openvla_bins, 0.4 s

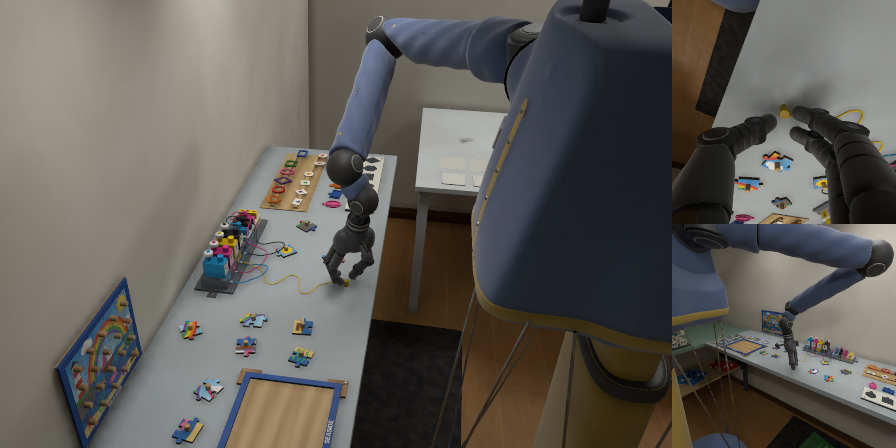R 28 137 1681, -15 74 66, -94 11 -33, 18, tips 0 -21 177, 15 20 178, -15 19 178. Base. Camera 1842, 1 -85 -53

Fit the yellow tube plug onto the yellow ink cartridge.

128 132 130 128 128 128 30 128 128 128 128 128 128 128 128 128 128 128 128
